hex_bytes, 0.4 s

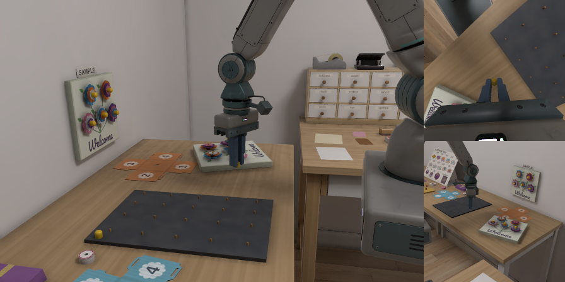R 54 296 830, -1 100 0, -70 0 -71, 13. Base. Camera 1175, -1 28 96, 100 2 0

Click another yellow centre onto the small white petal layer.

3DC5D47ED8057FE762FFF800800800
